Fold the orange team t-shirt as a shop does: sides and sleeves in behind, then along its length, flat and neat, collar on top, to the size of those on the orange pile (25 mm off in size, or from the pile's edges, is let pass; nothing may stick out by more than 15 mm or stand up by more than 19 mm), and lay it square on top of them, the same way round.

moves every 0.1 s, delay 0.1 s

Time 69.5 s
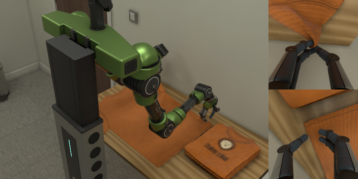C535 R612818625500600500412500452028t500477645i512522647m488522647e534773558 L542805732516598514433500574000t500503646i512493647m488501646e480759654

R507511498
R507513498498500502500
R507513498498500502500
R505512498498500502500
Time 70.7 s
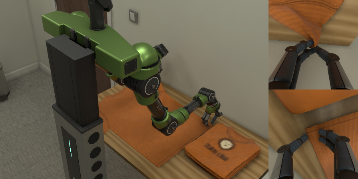C535 R616827625496600496412494452027t500478645i512522647m488522647e539771560 L542805732516598514433500574000t500503646i512493647m488501646e480759654

hold
R497502498t500504500i500495500m500495500
R496502497
R495502497t500504500i500494500m500495500
R495502497t500504501i500494500m500495500
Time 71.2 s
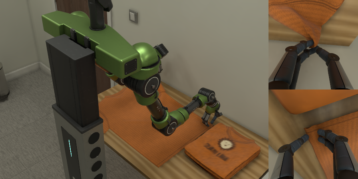C535 R616827625496600496412495452022t500480645i512519647m488519647e538771560 L542805732516598514433500574000t500503646i512493647m488501646e480759654

R495502497t500504501i500494500m500495500
R495502496t500505500i500494500m500495500
R494502496t500506500i500494500m500495500
R494502496t500506500i500494500m500494500
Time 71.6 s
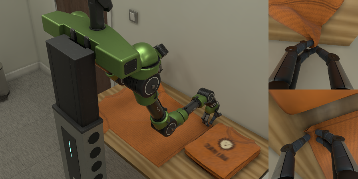C535 R614827624496600496412495452011t500485646i512512647m488514647e537772559 L542805732516598514433500574000t500503646i512493647m488501646e480759654

R495502496t500506500i500494500m500495500
R495502496t500506500i500494500m500494500
R496502497t500506500i500494500m500494500
Rt500507500i500494500m500494500
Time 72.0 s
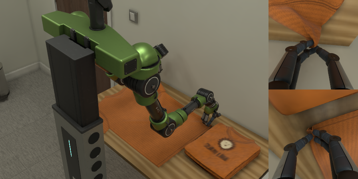C535 R613827623496600496412494452000t500491646i512506647m488508647e536773558 L542805732516598514433500574000t500503646i512493647m488501646e480759654

Rt500503499i500494499m500493499
Rt500509496i500493497m500494497
Rt500520490i500485493m500485493
Rt500529483i500478488m500478488
Rt500532480i500475486m500476487
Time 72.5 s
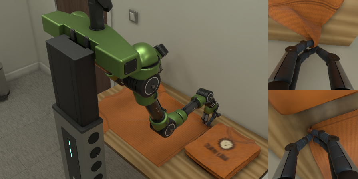C535 R613827623496600496412494452000t500491647i512504648m488506647e536773558 L542805732516598514433500574000t500503646i512493647m488501646e480759654

Ri500476486
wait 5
R499500498 L500498499
R499498498501500500500 L500496499
R499495498501500499500 L500493498
R499492499502500498500 L500492497
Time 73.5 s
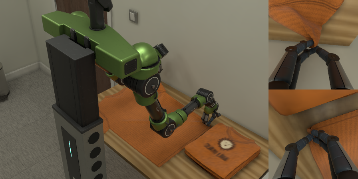C535 R613826623496600496412494452000t500492646i512503647m488505647e536773558 L542804732516598514433500574000t500503646i512493647m488501646e480759654

R499489499 L500490497
R499487499502500498500 L500490497
R499487499502500498500 L500490498
R500488499 L500490498
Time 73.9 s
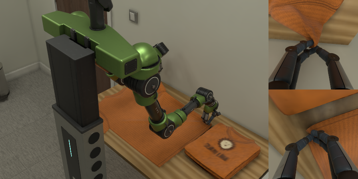C535 R613824623497600498412497452000t500493646i512502647m488506647e535774557 L542802731516598514433500574000t500503646i512493647m488501646e480759654

R500490499501500498500 L500491498
R500491499 L500492498
R499494499501500499500
hold
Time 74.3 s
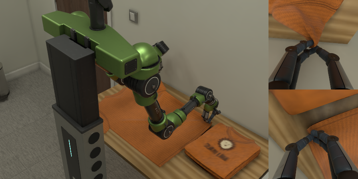C535 R613820623500600499412499452000t500493646i512502647m488505647e534774556 L542799731516598514433500574000t500503646i512493647m488501646e480758654

hold
hold
L499499499
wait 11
R499497499501500499500 L497496497
R498495498502500498500 L495492494
R496493496503500497500 L493489490501500499500
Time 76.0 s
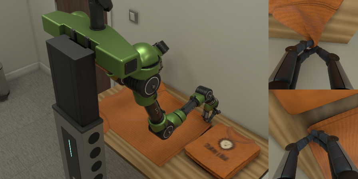C535 R613820623500600500412500452000t500494646i512502647m488505647e534774556 L542798730516598514433500574000t500503646i512493647m488501646e480759654

R495492495503501496500 L491486488
R494491494504501496500 L489485486502500498500
R494490494504500496500 L488484485502500498500
R493491493504500495500 L487485483502500498500
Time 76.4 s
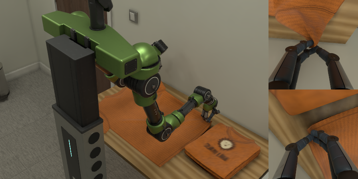C535 R612817622504600504412505452000t500494646i512502647m488505647e531776553 L540794727517597515433500574000t500503646i512493647m488501646e478761651

R492490493505500495500 L486484482502500498500
R491491492505500495500 L485484481502500498500
R490490491505500494500 L484485480502500498500
R490491490506500494500 L483486479502500497500
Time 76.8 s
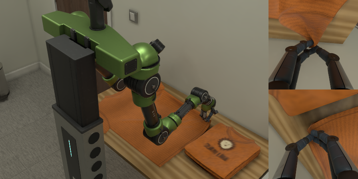C535 R609815620509599509413512453000t500494646i512502647m488505647e526778549 L535790722519597518433500574000t500503646i512493647m488501646e474766647

R489492490506500493500 L482488478503500496500
R489492489506499493500 L481488478504500496500
R488493489506499493500 L482489478504500496500
R488494489506499494500 L482490478504500496500
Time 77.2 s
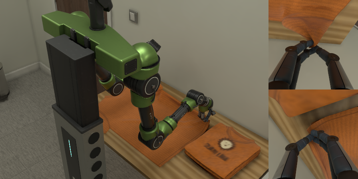C535 R606812617516598515414522454000t500494646i512502647m488505647e520780543 L530786715523595521433500574000t500503646i512493647m488501646e468770642

R488494489506499494500 L483492479503500496500
R489495489505499495500 L483493480503500497500
R489495490505500495500 L484494482503500497500
R490496491504500495500 L486495484503500497500
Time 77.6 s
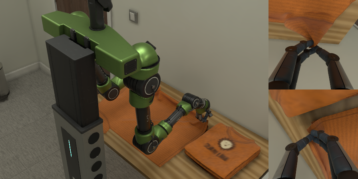C535 R603810614523595521416530454000t500494646i512502647m488505647e513781537 L525783709527593525433500574000t500503646i512493647m488501646e462774636

R491497492503500496500 L488496486
L492498490
hold
R499499498501500499500
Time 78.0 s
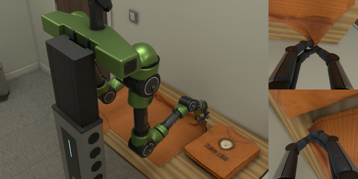C535 R600809611527593524418535455000t500494646i512502647m488505647e508781533 L521781705530592527433500574000t500503646i512493647m488501646e458776632

hold
R499499499 L499499499
hold
hold
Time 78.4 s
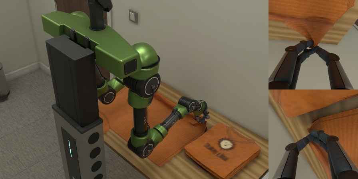C535 R600809611528593525418537456000t500494646i512502647m488505647e508781532 L521782704530592527433500574000t500503646i512493647m488501646e457776632

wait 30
R498500497 L495500497501500499500
R496500495501500499500 L491501495
R494500493502500498500 L487502492502500498500
R492500492503500497500 L484502491502500498500
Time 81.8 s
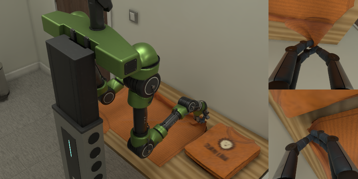C535 R600809611528593525418537456000t500494646i512502647m488506647e507781531 L520782703530591528433500574000t500503646i512493647m488501646e456777631

R491501491503500497500 L482504489502500498500
R491502491503500496500 L481505488502500497500
R491503490504500496500 L480507486502500497500
R490504490504500496500 L479509485502500497500
